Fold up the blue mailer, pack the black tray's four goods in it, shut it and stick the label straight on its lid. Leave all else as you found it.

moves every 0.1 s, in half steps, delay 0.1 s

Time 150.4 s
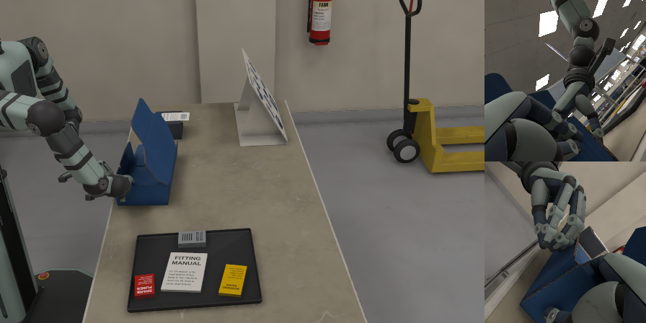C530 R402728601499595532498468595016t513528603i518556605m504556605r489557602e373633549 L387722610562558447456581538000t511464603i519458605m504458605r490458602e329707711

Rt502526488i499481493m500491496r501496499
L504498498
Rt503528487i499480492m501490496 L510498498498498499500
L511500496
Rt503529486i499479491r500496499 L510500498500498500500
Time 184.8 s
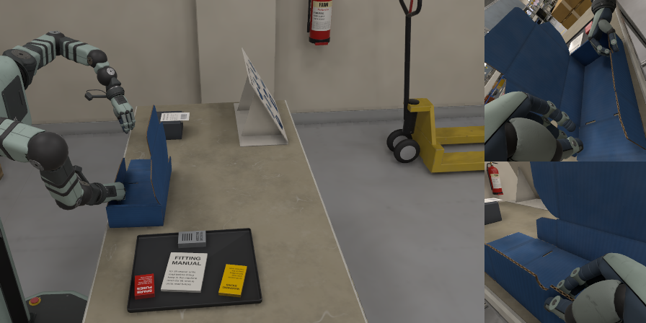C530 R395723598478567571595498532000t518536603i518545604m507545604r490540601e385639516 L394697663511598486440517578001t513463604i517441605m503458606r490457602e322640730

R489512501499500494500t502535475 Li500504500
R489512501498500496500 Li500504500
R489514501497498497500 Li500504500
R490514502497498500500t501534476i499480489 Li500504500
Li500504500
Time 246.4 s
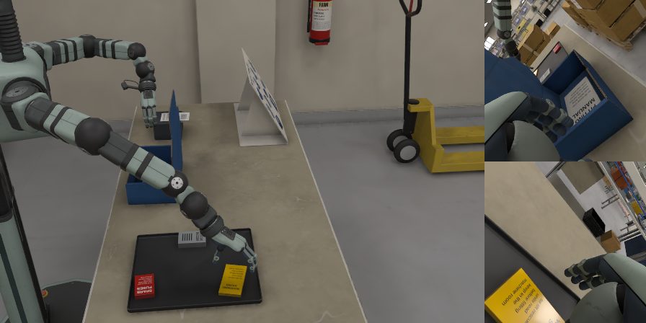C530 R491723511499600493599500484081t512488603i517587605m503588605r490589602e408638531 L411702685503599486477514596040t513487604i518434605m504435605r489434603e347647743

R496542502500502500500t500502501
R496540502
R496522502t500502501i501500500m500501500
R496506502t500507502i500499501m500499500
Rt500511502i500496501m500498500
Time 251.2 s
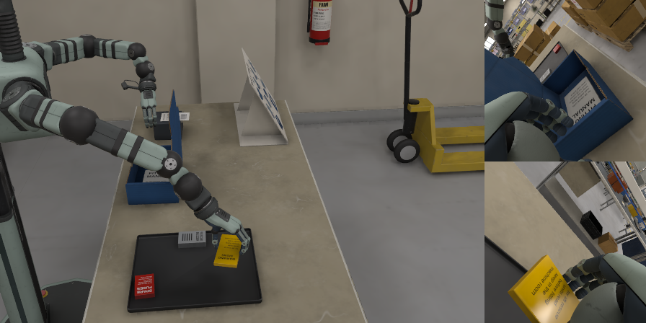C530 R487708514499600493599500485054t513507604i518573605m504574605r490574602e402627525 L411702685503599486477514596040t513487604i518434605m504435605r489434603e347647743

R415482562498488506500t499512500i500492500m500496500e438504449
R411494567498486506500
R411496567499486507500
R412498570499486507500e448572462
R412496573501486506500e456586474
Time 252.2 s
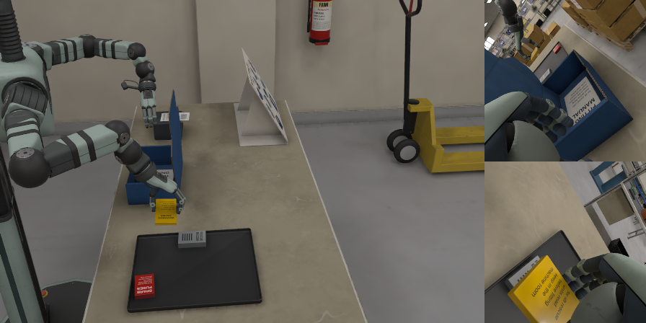C530 R441704552493599490599509512054t512507605i518573605m504574605r490574602e376644507 L411702685503599486477514596040t513487604i518434605m504435605r489434603e347647742

R433498587500492503500
R445502592e589382555
R457504597e615366600
R473504599501502498500
R483504603503504497500
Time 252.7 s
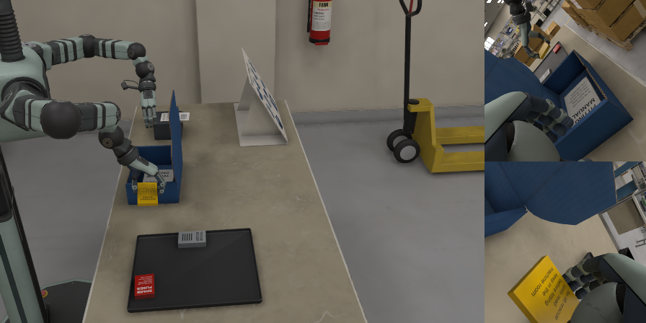C530 R426705576492599489598510516054t512507605i518573605m504574605r490574602e395620520 L411702685503599487477514596040t513487604i518434605m504435605r489434603e347647742

R488504606504506495500
R491504609504506495500
R492504610502506494500e537486678
R492504610502506494500e516500660
R494504609502508494500e496502647
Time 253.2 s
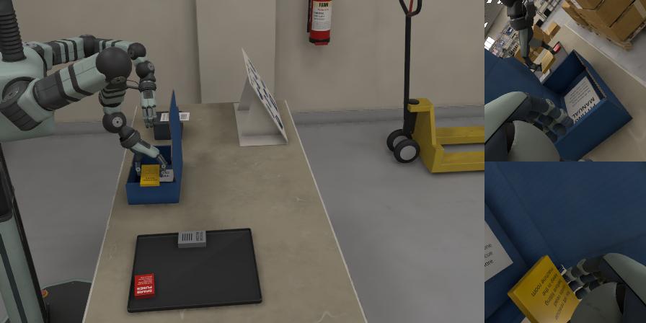C530 R424706606496599491599505511054t512507605i518573605m504574605r490574602e416606569 L411702685503599486477514596040t513487604i518434605m504435605r489434603e347647742

R492504607504508493500e477496642
R492504607504506493500e467502625
R492504607502506494500e467514603
R495504579501506496500
R497502532
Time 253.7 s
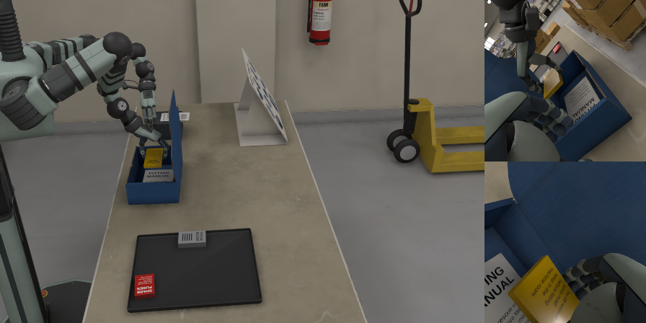C530 R423708636501600493600500504054t512507605i518573605m504574605r490574602e409606606 L411702685503599486477514596040t513487604i518434605m504435605r489434603e347647743

hold
hold
hold
hold
hold
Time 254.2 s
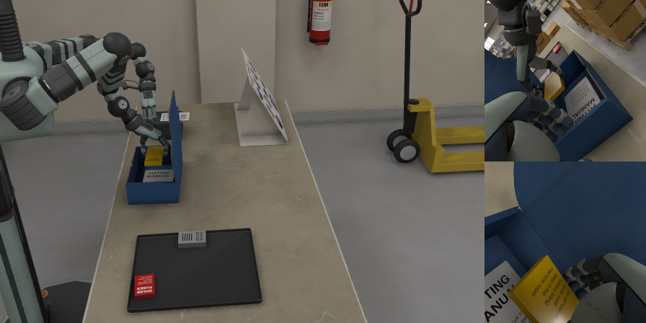C530 R423708638501600493600499504054t512507605i518573605m504574605r490574602e408608609 L411702685503599486478514596040t513487604i518434605m504435605r489434603e347647742

R500498497
R499498494
hold
hold
hold
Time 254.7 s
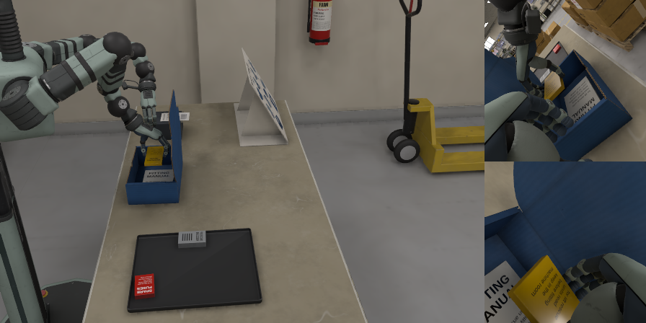C530 R423708638501600493600499504054t512507605i518573605m504574605r490574602e408607609 L411702685503599486477514596040t513487604i518434605m504435605r489434603e347647742

R503524497
R505550497
R504562498t502512499i499493500
R501562498
R497560497
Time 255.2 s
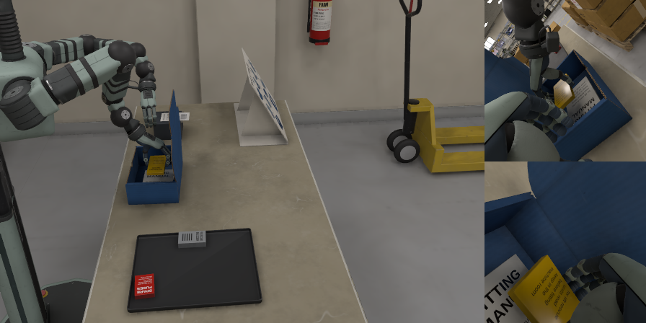C530 R424717638501600493600499503054t512507605i518573605m504574605r490574602e410615612 L411702685503599486477514596040t513487604i518434605m504435605r489434603e347647742

R497554497503500500500
R497540497
R497528497
Rt499512499i500492500m500496499r500498500
R500502497
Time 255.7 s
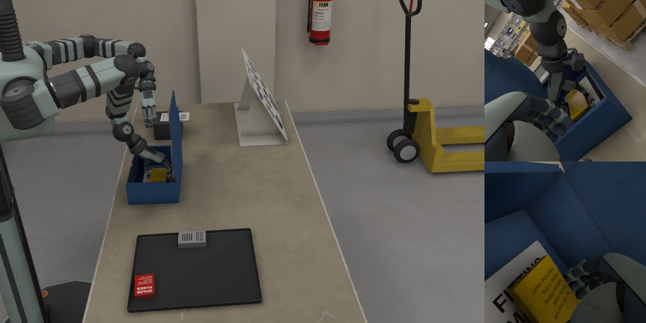C530 R424731638501600493600499503054t513507605i517573605m503574605r490574602e411626615 L411702685503599486477514596040t513487604i518434605m504435605r489434603e347647743

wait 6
R498500496
hold
hold
hold
Rt499506500i500496500m500498500r500499500
R498500499t500501500i500499500m500499500r500499500
Rt500499500i500501500m500501500r500501500
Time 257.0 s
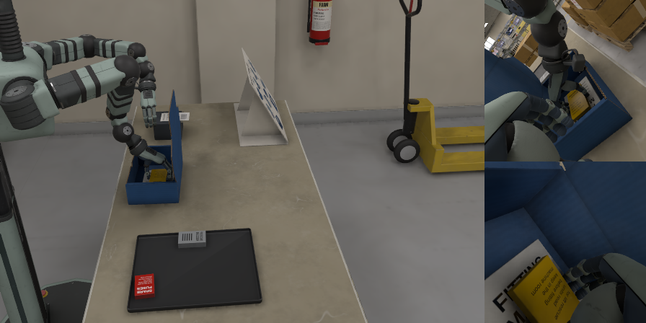C530 R424731637501600493600499503054t513507605i517573605m503573604r490573602e411626615 L411702685503599486477514596040t513487604i518434605m504435605r489434603e347647742

R497494497
R498460496t500499500i500501500m500502500r500502500e501470486
R498426496i500502500r500502500e499440476
R498410496t500495500i500505500m500505500r500505500e494428472
R498410493t500495500m500504500e493428468
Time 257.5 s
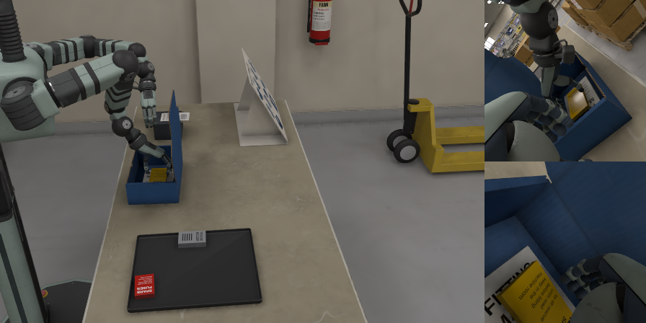C530 R424725637501600494600499503058t512505605i517575605m503575605r490575602e410620613 L411702685503599486477514596040t513487604i518434605m504435605r489434603e347648743

R500420474499498502500i500502500e497434451
R502432450497496503500t500498500m500501501e503440430
R504458420499492504500
R503486396499488507500
R504500384499488507500
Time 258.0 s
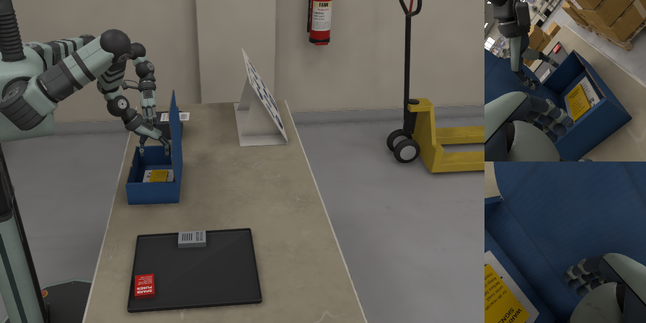C530 R425704627500600493600501507067t512500605i517579606m503580605r490579602e411602597 L411702685503599486478514596040t513487604i518434605m504435605r489434603e347647742

R503500383499488507500e513506345
R502500385499488507500
R502500385501488506500
R502498390501490506500
R501498398498490506500
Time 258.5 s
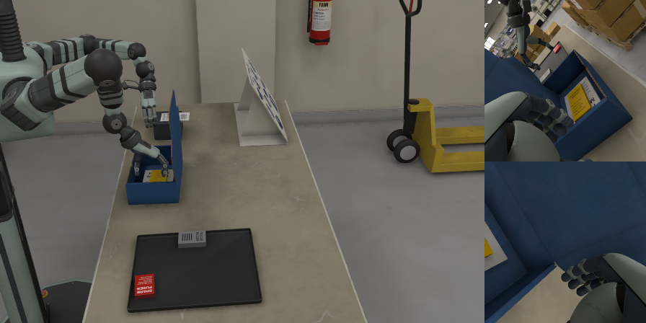C530 R426704596494600493598507519067t512499605i517579606m503579606r490579602e411604552 L411702685503599486477514596040t513487604i518434605m504435605r489434603e347647743

R505500409499490504500
R512500419500494503500
R517500423499496502500
R536504428498500499500
R560508430500504497500e449614468
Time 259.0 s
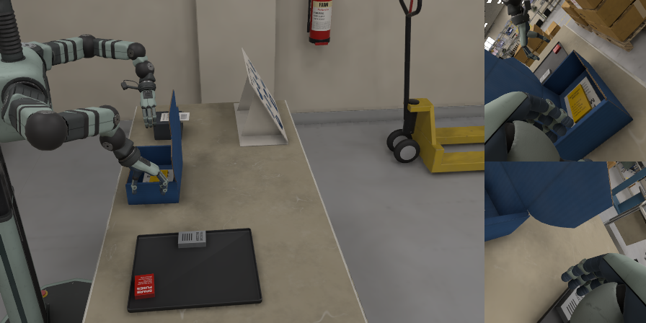C530 R429704572491599493596510526067t512499605i517579606m503579606r490579602e385628512 L411702685503599486477514596040t513487604i518434605m504435605r489434603e347647742

R579512435502512494500e482542493
R592512448502518491500
R600512463502520488500
R604510471503522487500
R572506482503516490500
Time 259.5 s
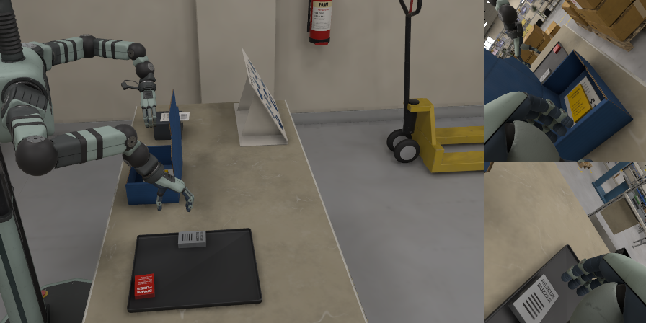C530 R451708556496600496599505514067t512499605i517579606m503579606r490579602e382635510 L411702685503599486477514596040t513487604i518434605m504435605r489434603e347647742

R528500494e526474519
R502496501
R496494502500500497500
hold
R499500502t500499500i500502500m500501500r500502500
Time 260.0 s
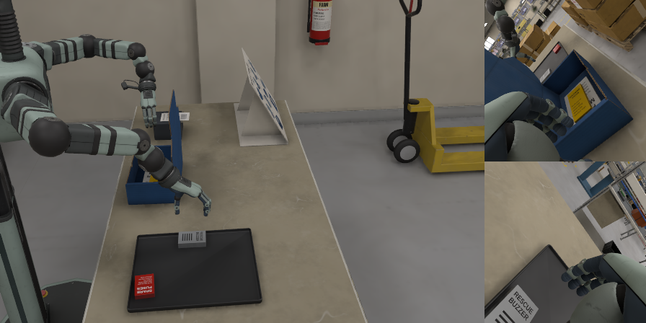C530 R461709553500600497600500507067t512499605i517579606m503579606r490579602e388628514 L411702685503599486477514596040t513487604i518434605m504435605r489434603e347647743

R497516503t500495500i500505500m500505500r500505500
R495538503t500492499i500507500m500508500r500507500
R495552503500502500500t500490498i501509498m500510499r500508499
R495554503t500490496i500510496m500511497r500511497
R495554503t500492496i500508496m500508497r500510497
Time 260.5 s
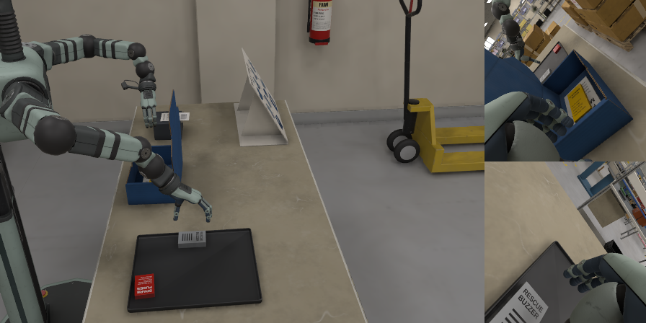C530 R461716554500600496600500507081t512492604i517587605m503587605r490586602e392628516 L411702685503599486477514596040t513487604i518434605m504435605r489434603e347647742

R496554502r500506498
R496554502
R497552503
R497536503
R497512500501502498500
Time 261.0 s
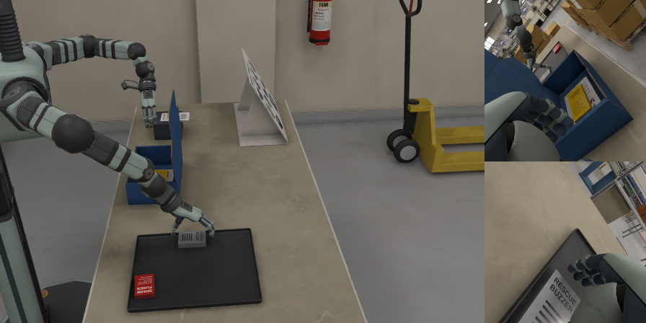C530 R460732554500600496600500506081t512484600i517595601m503595603r489596599e400631522 L411702685503599486477514596040t513487604i518434605m504435605r489434603e347647742

R497498500
hold
R497498500
hold
hold
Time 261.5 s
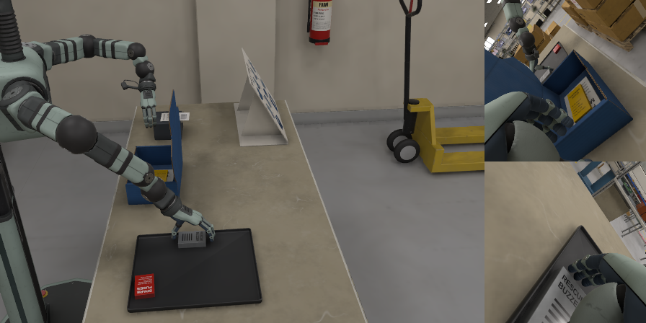C530 R460733554501600497600500505081t512484600i517595601m503595603r489596599e401631523 L411702685503599486477514596040t513487604i518434605m504435605r489434603e347647742

R499498502
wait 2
Rm500499500r500499500
Rt500503502i500496502m500495502r500496502
Rt500504503i500496503m500495503r500495503
Ri500496502m500495502
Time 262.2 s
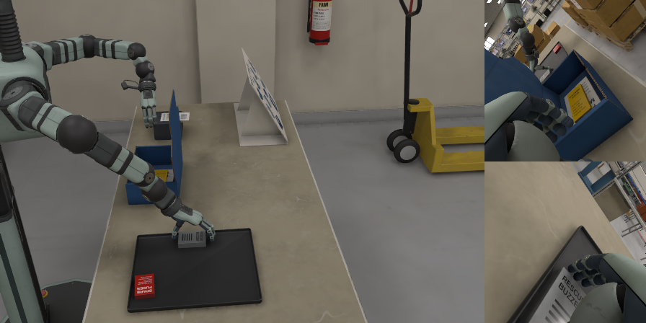C530 R461733554500600497600500505081t512484600i517594601m503594603r490594600e401631523 L411702685503599486477514596040t513487604i518434605m504435605r489434603e347647742

Rt500505502i500495502m500495501r500495501
Rt500506502i500495502m500495500r500495500
Ri500497501m500494500r500495500
Ri500498501m500495500r500494500
Rt500498499m500494500r500494500
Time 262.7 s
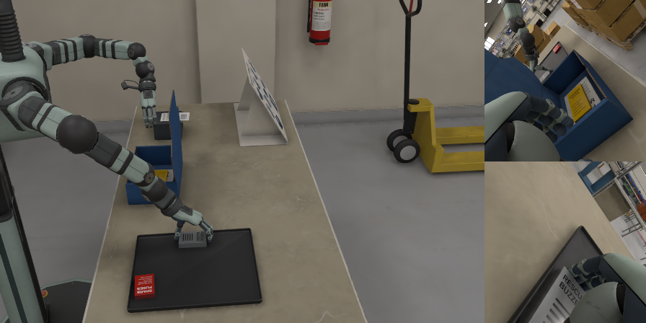C530 R461733554500600496600500505081t512491604i517587605m503585605r490586602e401631523 L411702685503599486477514596040t513487604i518434605m504435605r489434603e347647742

Rt501500500i500497501m500499500r500494500
Rt500508502i500493502m500499500r500499500
Rt500517504i500490502m500498501r500499500
Rt500520504i500491502m500496501r500498500
Rt500520503i500490501m500493500r500497501
